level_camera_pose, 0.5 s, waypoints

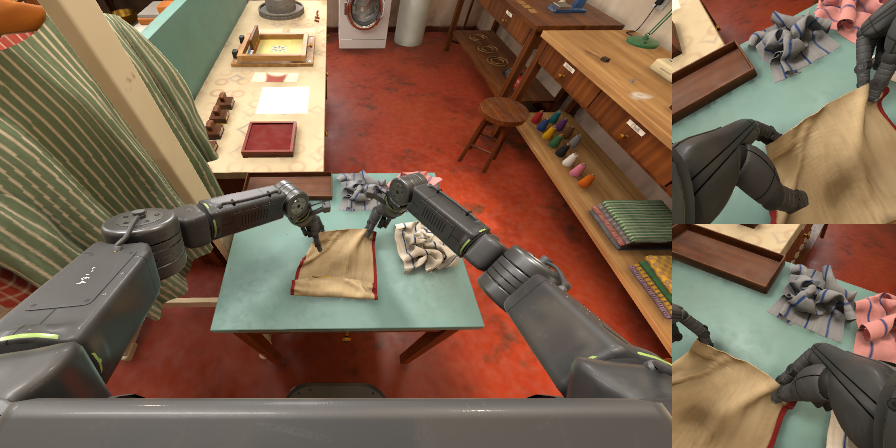R 95 644 424, -39 78 -49, 4 54 84, 0, tips 12 34 106, 20 41 105, 6 41 107, -8 36 47, -18 35 43. L -45 659 402, 28 82 -50, -3 -51 -86, 56, tips 13 -5 104, 20 -74 105, 6 -74 105, -8 -34 55, -18 -33 50. Base. Head 0 54. Camera 1499, 0 82 58, 100 0 0
R524661356461578451504554584000t500500500i500500500m500500500r500500500l500500500 L489665350528582450497449414056t500500500i500500500m500500500r500500500l500500500 B500500500 E500500

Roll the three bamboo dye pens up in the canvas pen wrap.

R524663357471581449505554584000t501517495i497492497m499491496l501499501 L483664351521584449496449414056 E501500
